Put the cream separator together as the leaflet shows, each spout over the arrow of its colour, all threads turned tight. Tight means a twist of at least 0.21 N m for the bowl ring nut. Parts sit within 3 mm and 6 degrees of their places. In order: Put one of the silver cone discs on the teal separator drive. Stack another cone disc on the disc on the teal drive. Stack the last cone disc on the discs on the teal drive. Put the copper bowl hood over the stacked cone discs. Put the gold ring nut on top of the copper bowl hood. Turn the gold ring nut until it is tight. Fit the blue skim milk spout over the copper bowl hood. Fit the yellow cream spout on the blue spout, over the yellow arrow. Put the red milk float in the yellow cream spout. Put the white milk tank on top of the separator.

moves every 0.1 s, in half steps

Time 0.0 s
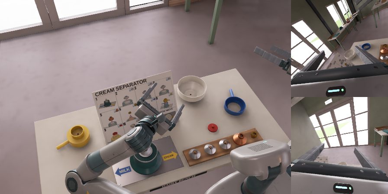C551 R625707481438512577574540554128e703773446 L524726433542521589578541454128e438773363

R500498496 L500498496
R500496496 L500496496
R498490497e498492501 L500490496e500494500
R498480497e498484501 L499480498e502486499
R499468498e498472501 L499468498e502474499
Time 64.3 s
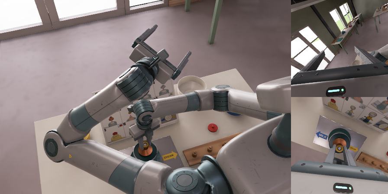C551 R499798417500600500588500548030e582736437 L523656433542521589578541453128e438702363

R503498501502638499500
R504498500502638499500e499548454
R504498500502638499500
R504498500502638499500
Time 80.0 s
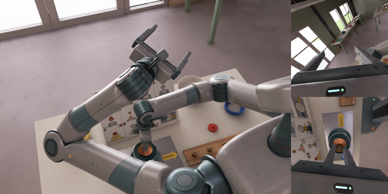C551 R499799417500600500500500400031e580727443 L523656433542521589578541453128e438702364

R504498500499640498500
R504498500500640500500
R504498500500640500500e503542473
R504498500500640500500
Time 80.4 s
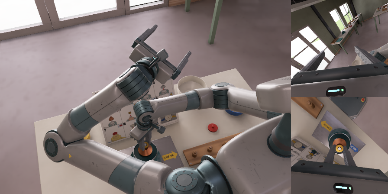C551 R499799418500600500427500431031e582734439 L523656433542521588578541453128e438702364

R504498500500642500500
R504498500502642499500
R504498500502640499500e499542459
R503498498502640499500
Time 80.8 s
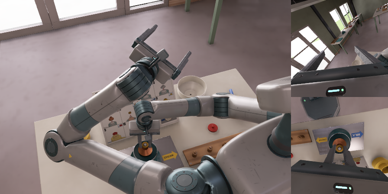C551 R499799418500600500400500506031e583742432 L523656433542521588578541453128e438702364

R503498498500640500500
R503498498500632500500e493538453
R503498498500594500500
R503498498500552500500
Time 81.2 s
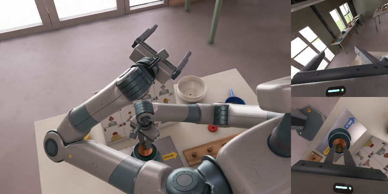C551 R499799418500600500426500567031e583749425 L523656433542521588578541453128e438702363

hold
hold
hold
hold
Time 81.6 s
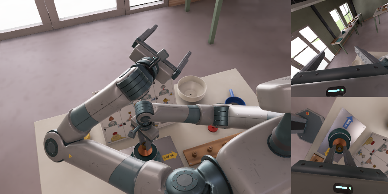C551 R499799418500600500430500571031e582750424 L523656433542521588578541453128e438702363

R503498498500454500513
R503498498500408500500
R503498501500374500500e496454549
R503498501499364498500
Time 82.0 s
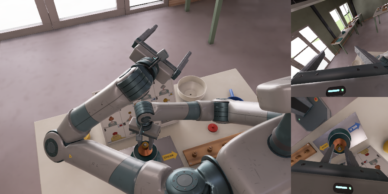C551 R499799417500600501404500528044e583746428 L523656433542520589578541453128e438702363

R503498501497362499500
R504498500497360499500
R504498500498360501500e496450540
R503496498498360501500
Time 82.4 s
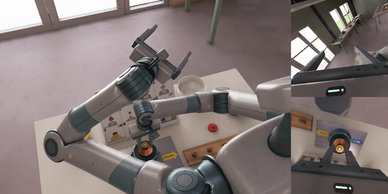C551 R499800418501600500414501449044e582738436 L523656433542521589578541453128e438702363

R503496498498360501500
R503498498498360501500
R502498499500360500500
R502498499500360500500e486452524
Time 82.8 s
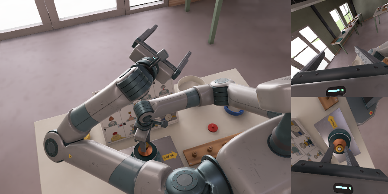C551 R499800418500600500478500403044e581731441 L523656433542521589578541453128e438702363

R503498501500360500500
R504498500500360500500
R504498500498360501500
R503496498497358499500
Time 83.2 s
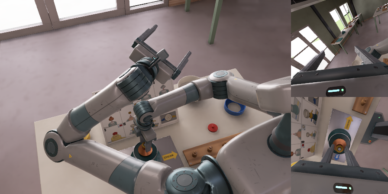C551 R499800418500600500556500417044e579723444 L523656433542521589578541453128e438702363

R502496499498358501500
R502496499500358500500e486458511
R502498499500360500500
R503498498500360500500
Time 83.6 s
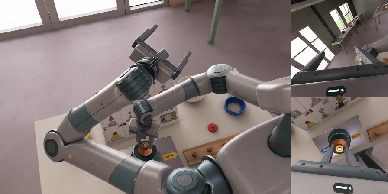C551 R499799417501600500599499484044e577717446 L523656433542521589578541453128e438702363

R504498500498360501500
R503496501498360501500
R504498500498360501500
R502498499498360501500
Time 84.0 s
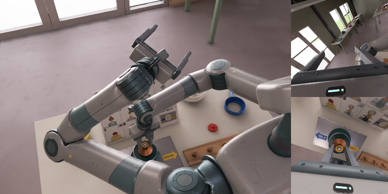C551 R499799418500600500579500561044e576712448 L523656433542521589578541453128e438702363

R503498498500360500500e488470503
R502498499500366500500
R502496499500404500500
R503498498498448501500
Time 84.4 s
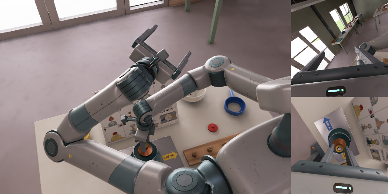C551 R499799417501600500523500597044e574708448 L523656433542520589578541453128e438702363

hold
hold
hold
R502498499500500500460
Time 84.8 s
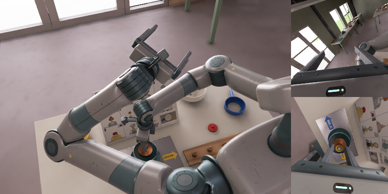C551 R500800418500600500518500598039e575707448 L523656433542521588578541453128e438702363

R502498499500500500460
R503498501502500499469
hold
hold
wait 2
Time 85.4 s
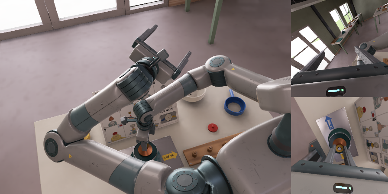C551 R499800417501600500518500598031e575708448 L523656433542521589578541453128e438702363

R503498501500546500500
R503498501502592499500
R503498501502626499500
R503498501502636499500e503522494
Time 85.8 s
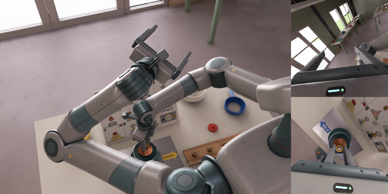C551 R499800417501600499555500584031e576710448 L523656433542521589578541453128e438702363

R503498501502640499500
R503498501502640499500
R503498501502642499500
R504498502503642498500
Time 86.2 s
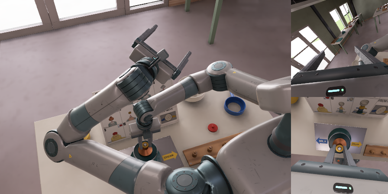C551 R499800417500600499598500518031e577714447 L523656433542520589578541453128e438702363

R504498502503642498500
R504498502502642499500e503528489
R505498501501642497500
R505498501501640497500
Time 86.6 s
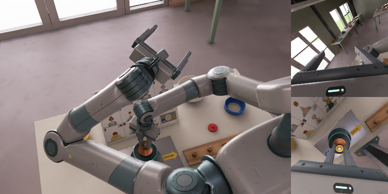C551 R499800417500600500580500440031e579720446 L523656433542520589578541453128e438702363

R505498501501640497500
R505498501501640497500
R505498501501642497500
R505498501500642500500e504538479
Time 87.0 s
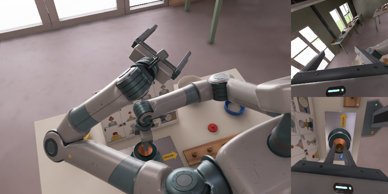C551 R499800417500600500511500401031e580727443 L523656433542521589578541453128e438702364

R506498499500642500500
R506498499500640500500
R506498499500640500500
R504498500500642500500
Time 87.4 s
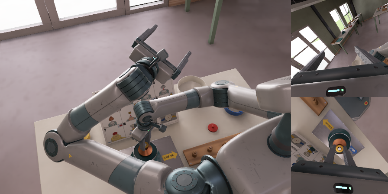C551 R499800417500600500436500423031e582734439 L523656433542521588578541453128e438702364

R503498501500644500500e501542467
R503498501500472500500
hold
hold
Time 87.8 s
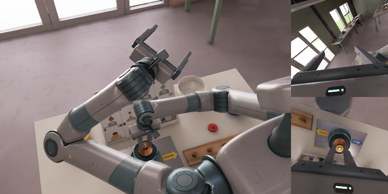C551 R499800418500600500415500447032e582736437 L523656433542520589578541453128e438702363

hold
R505498497
R505498497500500500500
R505498497500516500500
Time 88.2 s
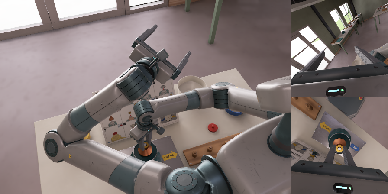C551 R499800418500600500430500429030e582734439 L523656433542521589578541453128e438702363

R505498497500526500500
R503498498500526500500
hold
hold
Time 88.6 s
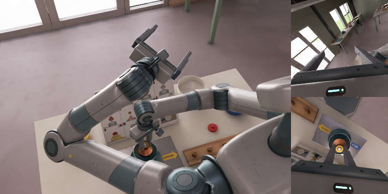C551 R499800417500600500423500436031e582735438 L523656433542521589578541453128e438702363

hold
R502498499500504500513
hold
R503498498
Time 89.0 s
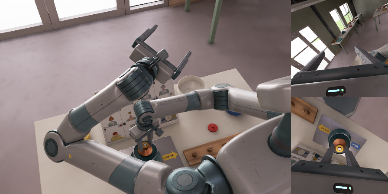C551 R499800417500600500422500438044e582735438 L523656433542521588578541453128e438702363

hold
hold
R507474500500496500500
R516450507496490498500
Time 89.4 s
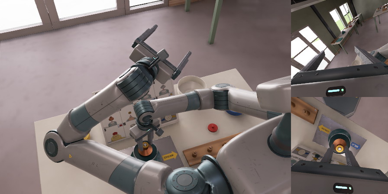C551 R500798417500600500422500437044e582735438 L523656433542521589578541453128e438702363

R539442523494478494500
R568452541490468492500
R593472554488460488500
R605486563487458487540
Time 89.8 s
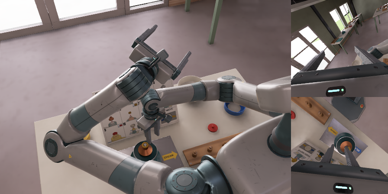C551 R510791424506600495435500424044e588731445 L523656433542520588578541453128e438702363

R609496566488456484540
R611502567488454484540e567464554
R611508567490454483540e563450556
R611510569493454483536e562452549
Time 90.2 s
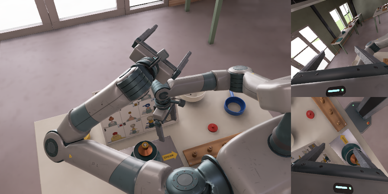C551 R529792436517598492457500410128e600726454 L523656433542520589578541453128e438702363

R611514569494456482500e560466539
R612516571494456482500
R612516571495456480500
R612518571496454481500e554476524
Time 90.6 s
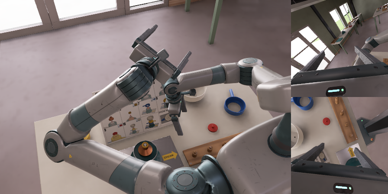C551 R547795448528596495482500402128e611721460 L523656433542521588578541453128e438702363

R610518572498454480500e547458528
R610520572499454482500e547454528
R608522573500454481500
R608522573502456480500
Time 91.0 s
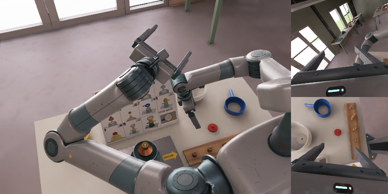C551 R565799461539592503509500400128e620715465 L523656433542521588578541453128e438702363

R607522574503456482500
R607522574505456481500
R607524574506454483500
R605526575506454483500e553484508
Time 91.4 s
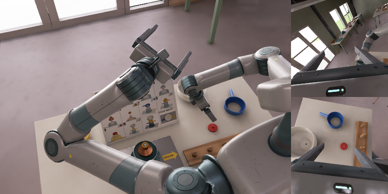C551 R582803474546587517535500406128e629712467 L524656433542521588578541453128e438702363

R602526574509454483500e555484507
R600526575509454483500e554484505
R600528575511454484500e561492501
R600530575511454484500e570502496
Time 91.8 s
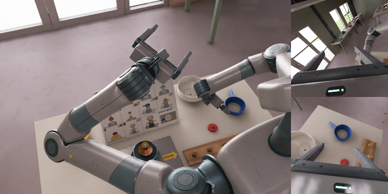C551 R599808487547581534559500419128e639710468 L524656433542521588578541453128e438702363

R599532574512456486500
R597532573512456486500
R593534571513456487500
R585534566513458490500
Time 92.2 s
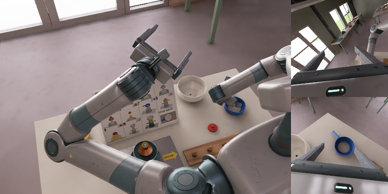C551 R615814499542575551577500437128e652710467 L524656433542521588578541453128e438702363

R567532551511466491500
R544528535509474495500
R524518516
hold
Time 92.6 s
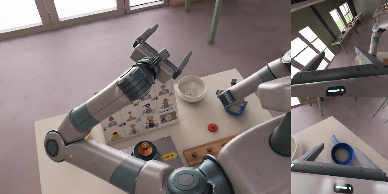C551 R622818505537571560586500448128e659711465 L524656433542521588578541453128e438702363

R503500501502498499500
hold
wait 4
R499498498
R498498497
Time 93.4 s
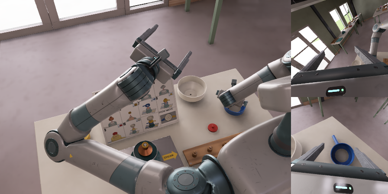C551 R623818506537571561586500449128e659711465 L524656433542521588578541453128e438702363

hold
hold
hold
R515510486500504500500
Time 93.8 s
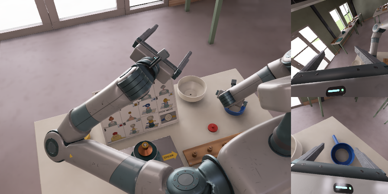C551 R622819505537571561586500449128e659711465 L524656433542521588578541453128e438702363

R529522478501508502500e501514495
R531536477501508502500
R521542485501506502500
R510544489500504500500
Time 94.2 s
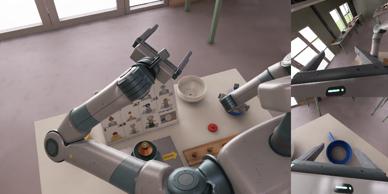C551 R627825502539571559584500445128e659714464 L524656433542521588578541453128e438702363

R503540494
R501528497
R501518497
R501508497
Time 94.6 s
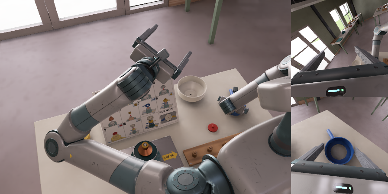C551 R627830502539571559583500444128e657718463 L524656433542521588578541453128e438702363

R501504497
hold
hold
R499500498500500500460
